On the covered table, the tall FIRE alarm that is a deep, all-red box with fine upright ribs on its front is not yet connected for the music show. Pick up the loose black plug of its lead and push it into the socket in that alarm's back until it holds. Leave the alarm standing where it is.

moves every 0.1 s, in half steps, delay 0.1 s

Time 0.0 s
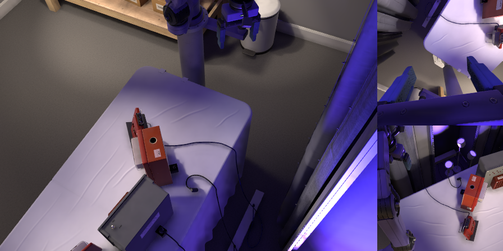C559 R526708448496600493405495470094e482653501

hold
R496510484499504504500
R487526459493512509460
R480542436490520513460
R474552421486524518472
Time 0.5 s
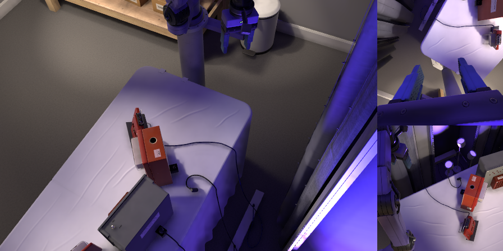C559 R524711442491599490403489476054e484654499

R471558413482526520500
R470560409480528521500
R470560409480526519500
R471560411480526517500
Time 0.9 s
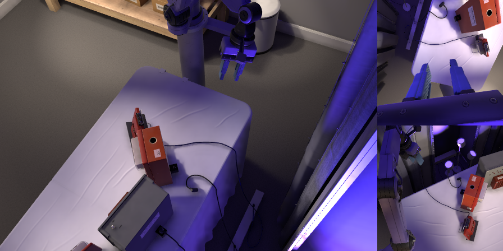C559 R518724422474595482404473499036e492657487

R471560413478528515500
R469564415477528513500
R468570419477528509500
R468574423477530507500
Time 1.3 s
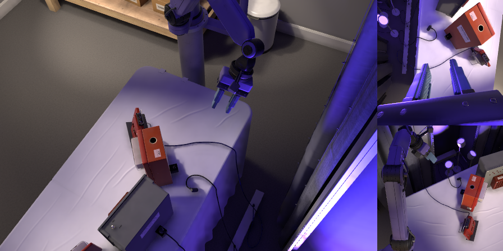C559 R511738403459588475409465523036e499665473

R469576429478530503500
R468580436480530499500
R466584442479532495500
R467586448481532490500
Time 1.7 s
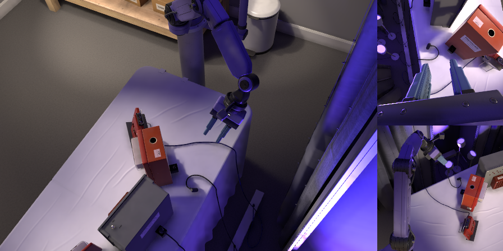C559 R504756388452583472418469549036e503677460

R466586454482530488500
R467586460482530486500
R467586466484532486500
R468588468486532486500
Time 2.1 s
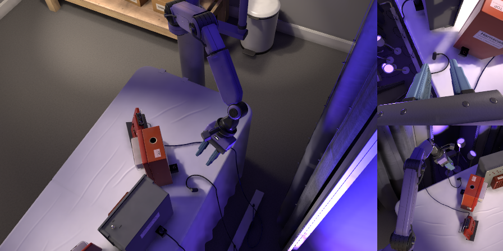C559 R497775379453584472431484570036e502690449

R470584468486530486500
R470578470488528487500
R477562477491522489500
R484544484493516493500
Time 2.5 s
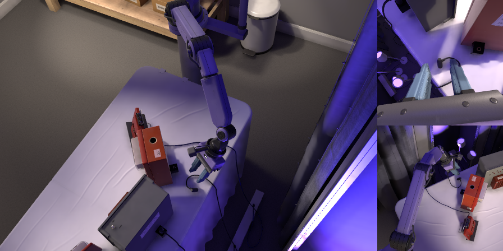C559 R490793372455586475448497585036e499705440

R493524491495510495500
R498508496
hold
hold
R500502500
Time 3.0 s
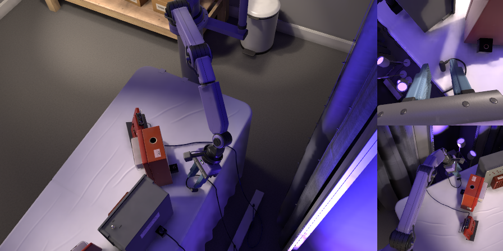C559 R488798370456587476453501588036e497711438

R498520500
R496538499502500498500
R496552497
R496560497502498498500
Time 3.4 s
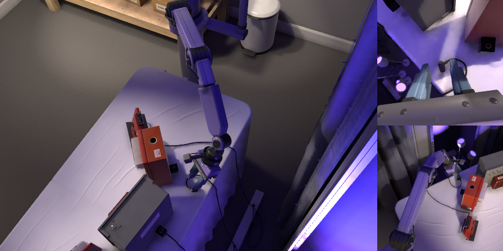C559 R488802370457587476453501588036e497714437

R498556496
R496544497
R496534497
R498524498
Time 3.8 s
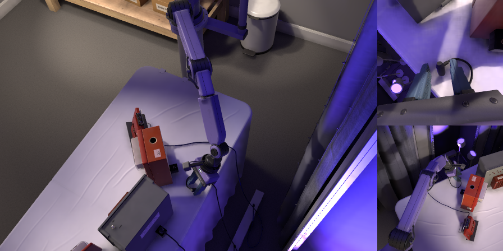C559 R487814369458588477453501588036e497725436

R500512500
R500504500
hold
hold
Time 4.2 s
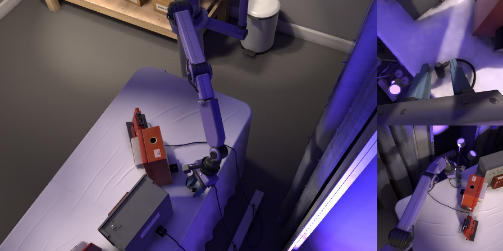C559 R487817369458588476453501588036e497728436

R500500500500500500464
hold
hold
hold
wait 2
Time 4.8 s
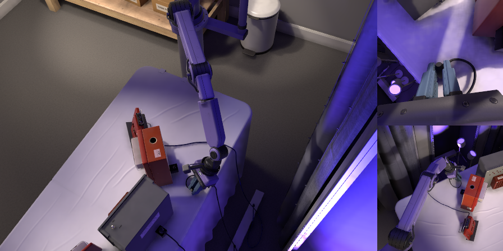C559 R487817369458588476453501588015e497728436

R500496500
R500476500
R498456500500502502500
R495454505498506512500
R489464509495510523500
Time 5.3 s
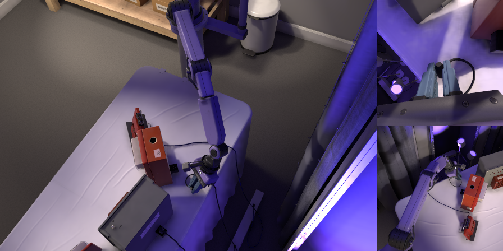C559 R486812369457587477453501588015e497723436

R487476510493512527500
R485486512494512529500
R485490512492512529500
R485488512490512530500
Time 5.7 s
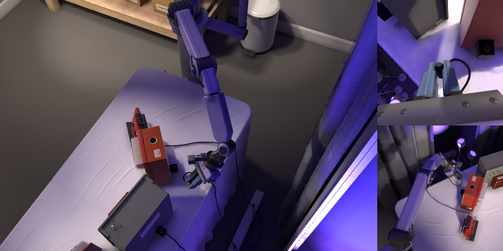C559 R484806371440577477461497592015e502723437

R484486514490510530500e515528508
R482484516490510532500
R480480519488510532500
R482478520488508530500
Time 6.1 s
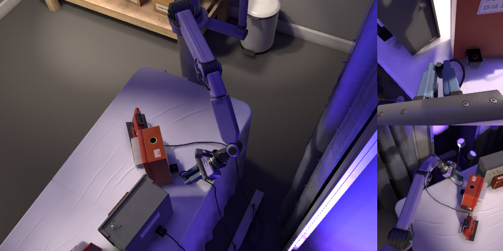C559 R480803374422559477470496595015e505730438

R482480518489508528500
R482482516491506523500
R487486512492504517500
R491492507496504513500
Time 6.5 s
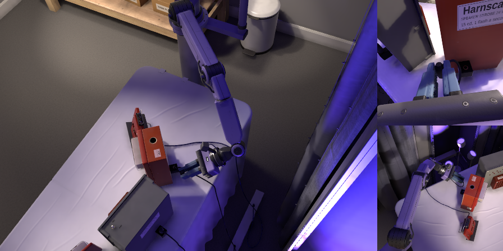C559 R476799378411539478475499597015e508733439

R497496504
hold
hold
hold
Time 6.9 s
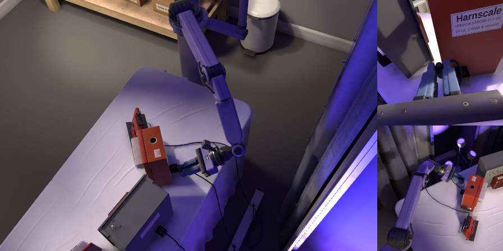C559 R475797379408534478477500597015e508734439

hold
R488504516
R474506536500500502500
R469506544501500504500
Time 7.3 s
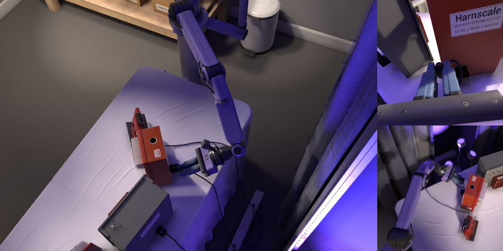C559 R474798381408534478477500597015e507733439

R471506540
R481512527
R492516513
R499514504
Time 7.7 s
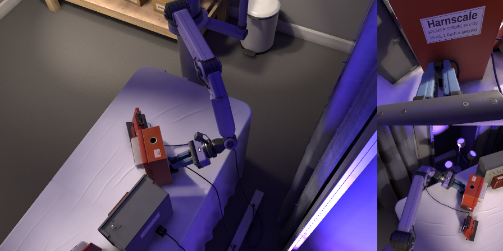C559 R468800389408533478477499597015e505728440

R498512500
R500510500
R500510500
R500514500
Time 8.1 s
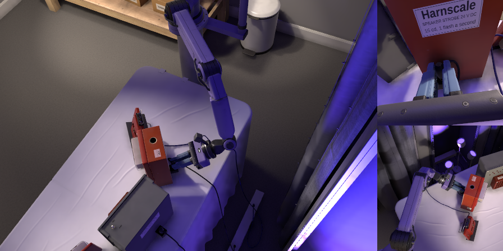C559 R468802389408532479477499597015e505731440

R500518500
R500524500
R498528500502498498500
R498524500
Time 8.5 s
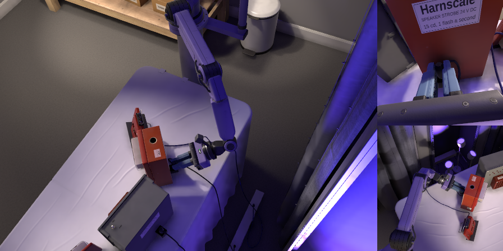C559 R468804389407531479478499597015e505733440

R498520500
R498514500
R498508500
R498502500
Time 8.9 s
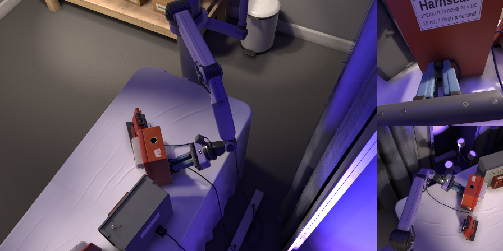C559 R468805389407530479477499597015e505734440

R500496500
hold
hold
R500496500
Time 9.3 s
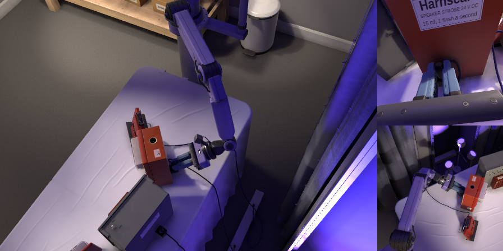C559 R468805389408533478477499597015e505732440

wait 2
R500498500
R500500500498500500510
R500502500498500500509
R500500500500500502500
hold
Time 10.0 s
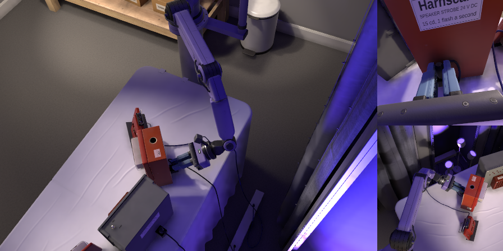C559 R468805389408532478477500597018e505732440

hold
hold
R502500502
R519494506
R537486509
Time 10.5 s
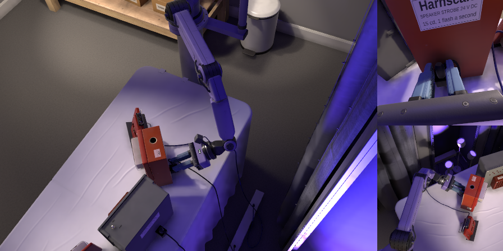C559 R469804390408532478477499597024e505733440

R552474512
R556464513500500500540
R562454514500500500540
R562448514500500500540
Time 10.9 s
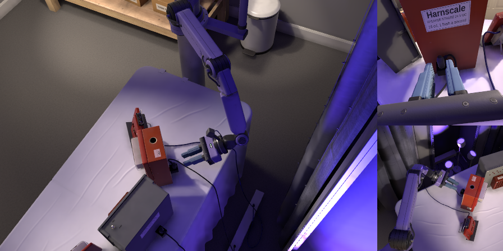C559 R480798392408532478476499597025e512728442

R550458512500500500540
R531472508500502500530
R515486504
R506496501500500500500
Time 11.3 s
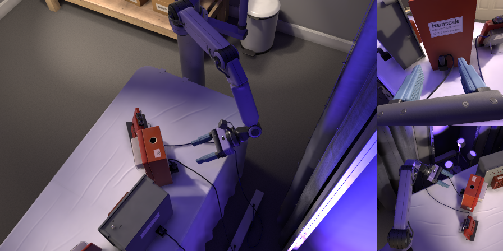C559 R490790394408532478477500597064e519721445

R500500500
hold
hold
hold
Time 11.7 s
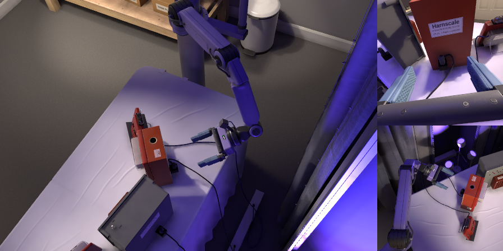C559 R490789395408532478477499597094e519720445

hold
hold
hold
hold
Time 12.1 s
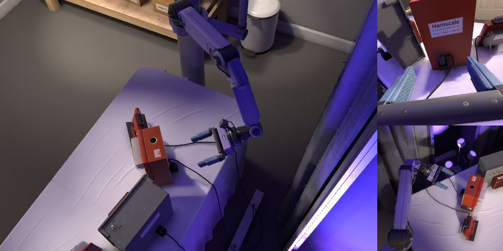C559 R490789395408532478477499597094e519720445

hold
hold
hold
hold
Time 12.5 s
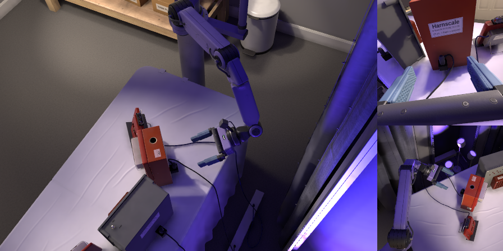C559 R490789395408532478477499597094e519720445

done
